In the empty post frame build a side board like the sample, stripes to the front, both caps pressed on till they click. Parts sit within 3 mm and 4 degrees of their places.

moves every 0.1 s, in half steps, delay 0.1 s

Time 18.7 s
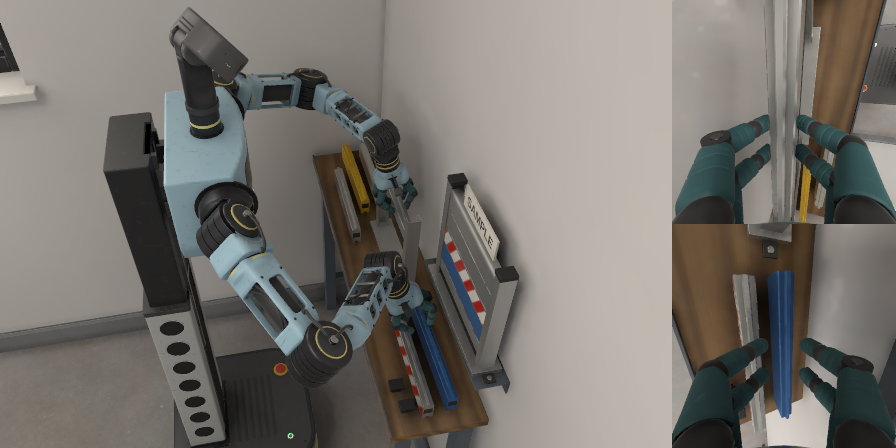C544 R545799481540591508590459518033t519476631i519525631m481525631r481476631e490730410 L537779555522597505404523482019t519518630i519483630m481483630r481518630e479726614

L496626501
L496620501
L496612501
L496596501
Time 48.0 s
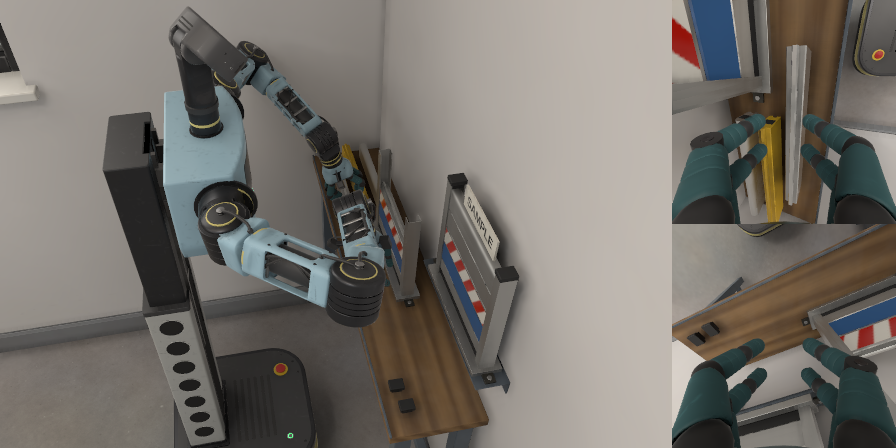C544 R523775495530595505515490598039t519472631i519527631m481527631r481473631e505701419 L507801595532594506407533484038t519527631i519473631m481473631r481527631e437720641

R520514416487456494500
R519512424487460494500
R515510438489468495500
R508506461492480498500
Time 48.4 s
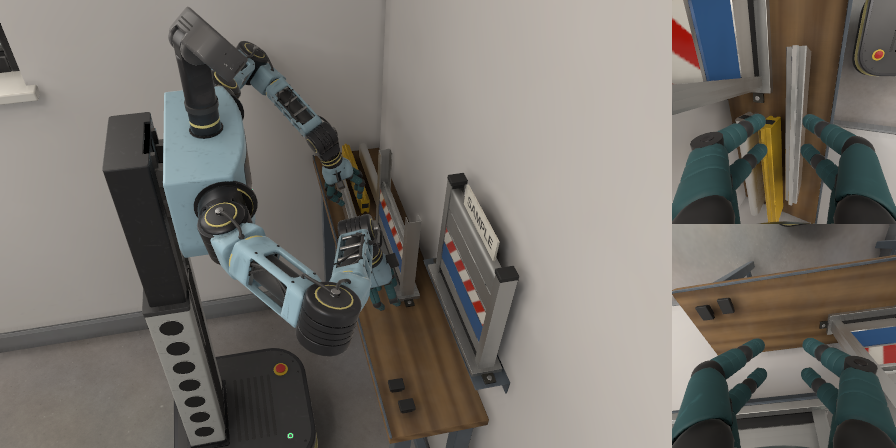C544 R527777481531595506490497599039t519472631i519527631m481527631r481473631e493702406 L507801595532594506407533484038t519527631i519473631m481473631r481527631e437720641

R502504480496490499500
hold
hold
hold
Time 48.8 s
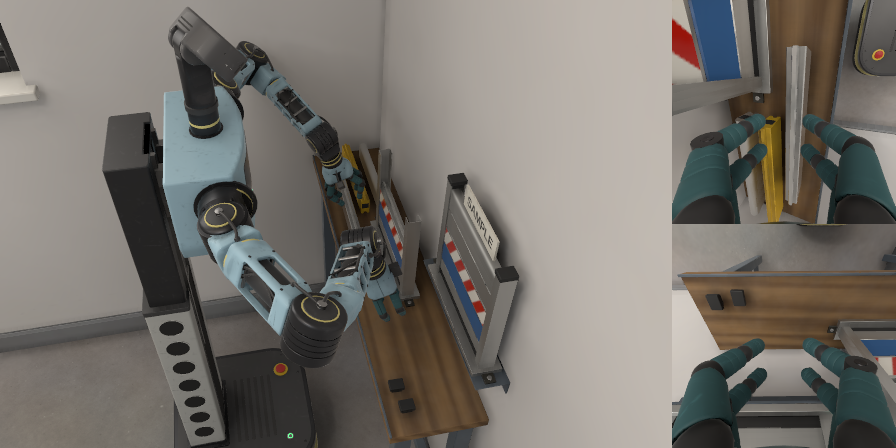C544 R528778476532595507481500598039t519472631i519527631m481527631r481473631e489703403 L507801595532594506407533484038t519527631i519473631m481473631r481527631e437720641

hold
hold
R497498501
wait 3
L496514513
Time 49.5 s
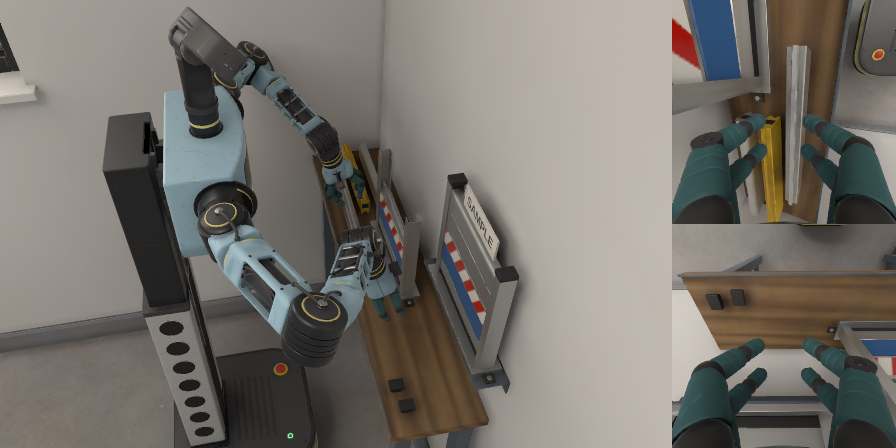C544 R528778476532595506481500598039t519472631i519527631m481527631r481473631e489703403 L507801595532594506407533484038t519527631i519473631m481473631r481527631e437720641

L493528529
L490544545499498502500
L490550551
L492550546
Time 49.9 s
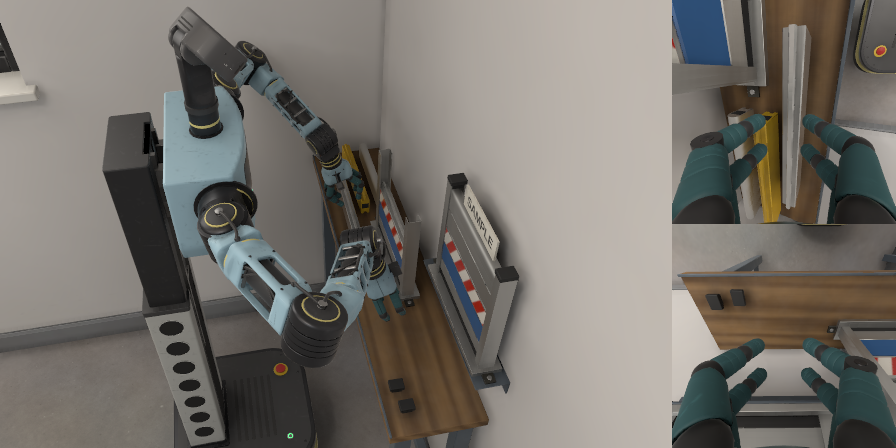C544 R528778476532595507481500598039t519472631i519527631m481527631r481473631e489703403 L506807601532595506407532483038t519527631i519473631m481473631r481527631e435720641

L494548534
L495542522
R498500499 L494538513
L496524507
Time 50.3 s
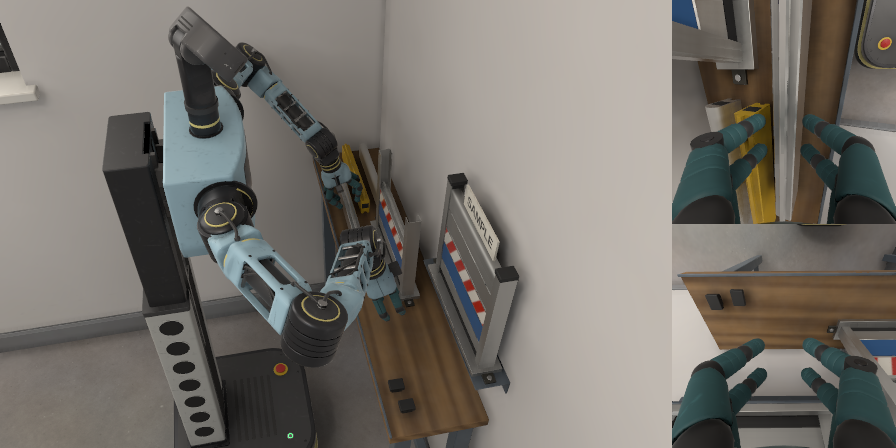C544 R528778476532595506481500598039t519472631i519527631m481527631r481473631e489703403 L505815606531595506407532483038t519527631i519473631m481473631r481527631e435722640

L496512505
hold
Lt500494500i500505500m500506500r500494500
Lt500497499i500504499m500504499r500496499
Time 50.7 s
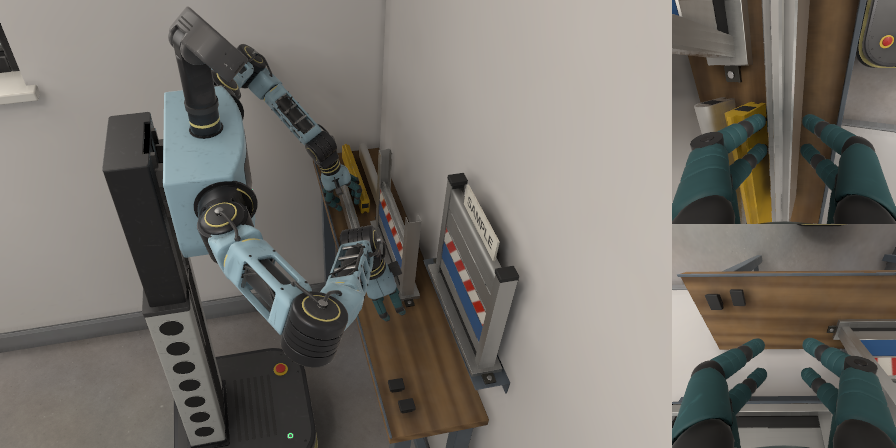C544 R528778476532595506481500598039t519472631i519527631m481527631r481473631e489703403 L505816606531595506407532483036t519526631i519474631m481474631r481526631e435723640

Lt500488497i500518495m500518495r500482495
Lt500495500i500504500m500504500r500495500
Li500499501m500497501r500501501
Lt500493498i500512497m500512497r500487496
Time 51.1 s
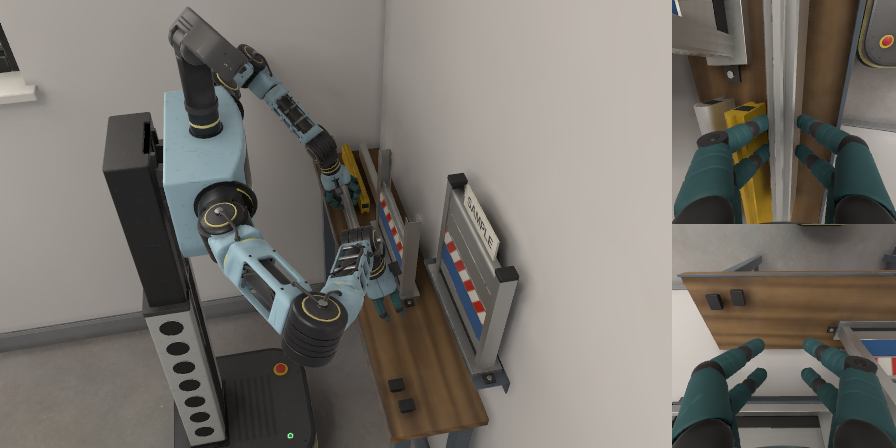C544 R528778476532595506481500598039t519472631i519527631m481527631r481473631e489703403 L505816606531595506407532483024t519520631i519480630m481480630r481520630e435723640

Lt500483492i500530486m500530486r500471486
Lt500475486i500540475m500541474r500461476
Li500538476m500538475
Lt500476488i500537477m500537477
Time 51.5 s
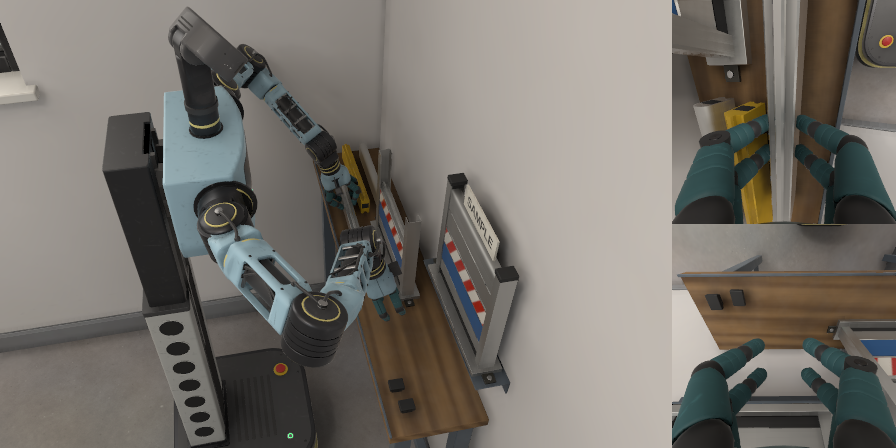C544 R528778476532595506481500598039t519472631i519527631m481527631r481473631e489703403 L505816606531595506407532483019t519518629i519482630m481483630r481518630e435722640

Li500536478
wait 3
L499476497
L499452497
L498422499
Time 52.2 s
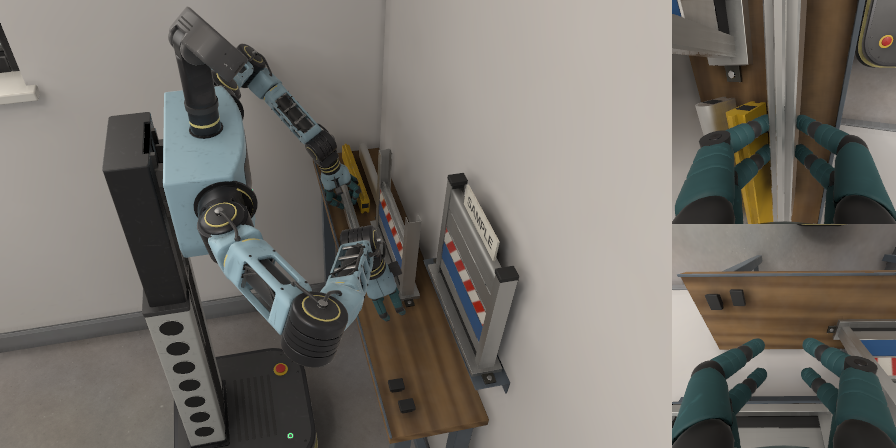C544 R528778477532595506481500598039t519472631i519527631m481527631r481473631e489703403 L505815606531595506407532483019t519518629i519483629m481483629r481518630e435722640

L498402499
L501388498
L503382497497500501500
L504376495
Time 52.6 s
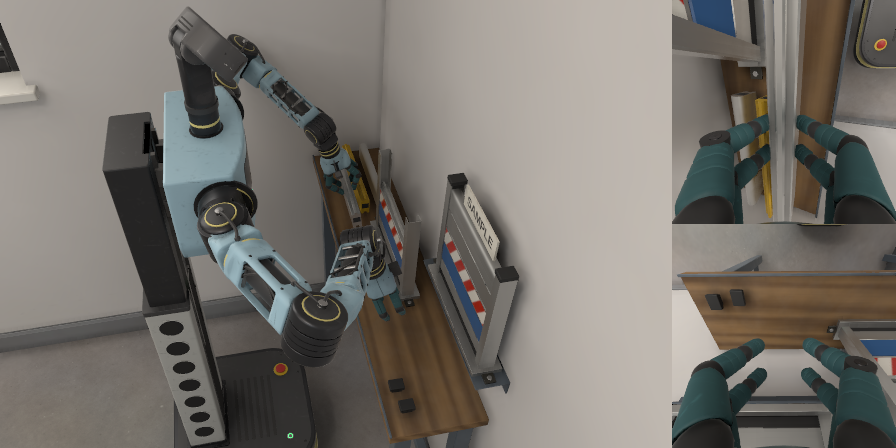C544 R528778476532595506481500598039t519472631i519527631m481527631r481473631e489703403 L505799606532595506407532483019t519518629i519483629m481483629r481518630e430716642

L505372489497500503500
L512372474496500505500
L519378458496500505500
L528390436496500505500
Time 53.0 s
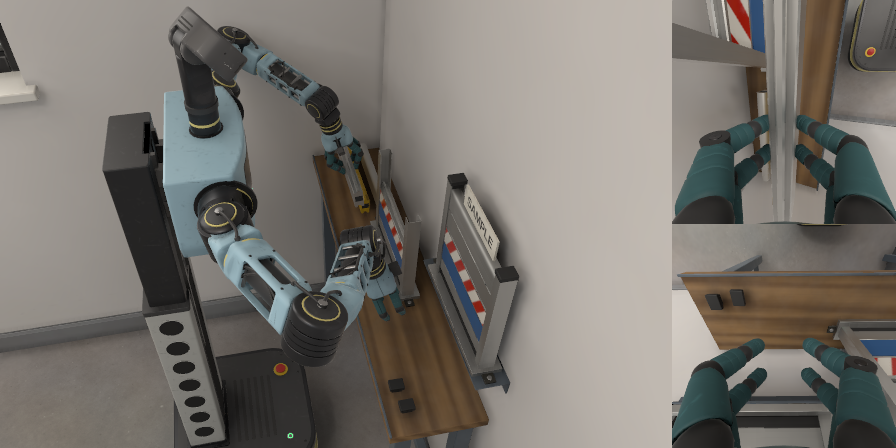C544 R528778477532595506481500598039t519472631i519527631m481527631r481473631e489703403 L506778604530595504406530482019t519518629i519483629m481483629r481518630e427710643

L536402417497500503500e586506491
L540414404497500503500
L542418398
L540424397497500503500
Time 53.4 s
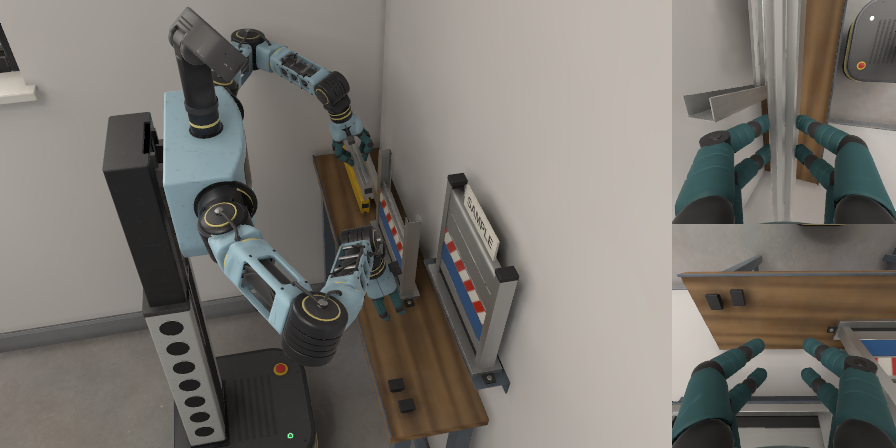C544 R528778477532595506481500598039t519472631i519527631m481527631r481473631e489703403 L512762590528596502406527481019t519518629i519483629m481483629r481518630e439711642

L541424395
L543424396497500501500
Re503494505 L543426396497500501500
L547434404497500501500
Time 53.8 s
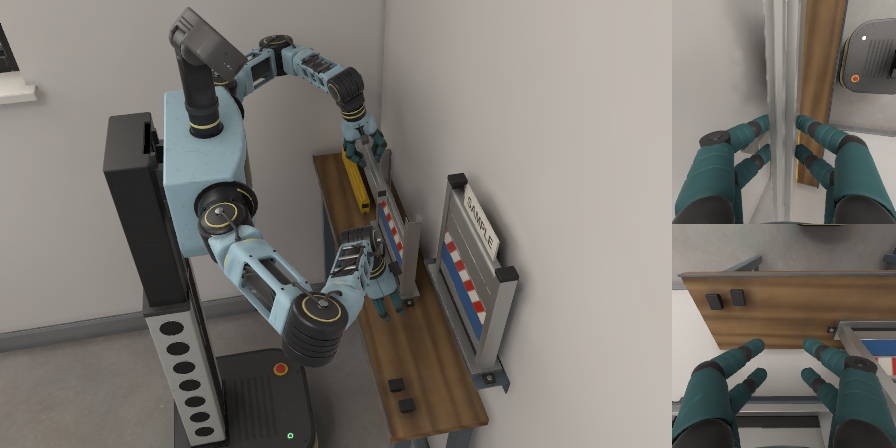C544 R528778476532595506481500598039t519472631i519527631m481527631r481473631e489703403 L520750573526597501405526480019t519518629i519483629m481483629r481518630e459711635

L550444413497500501500
L555462429
L558480447e558484443
L555494465e538492459
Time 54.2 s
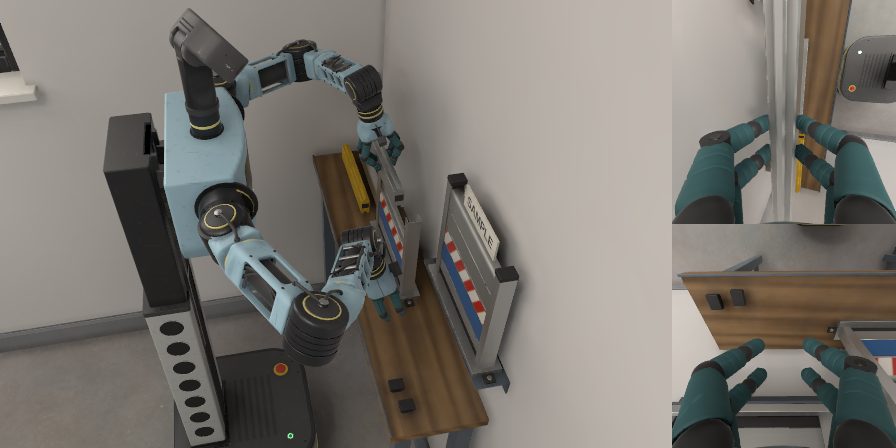C544 R528778476532595506481500598039t519472631i519527631m481527631r481473631e489702403 L529741559524597500405524480019t519518629i519483629m481483629r481518630e475709623

L547502477e527496468
L531504489e514500483
hold
hold
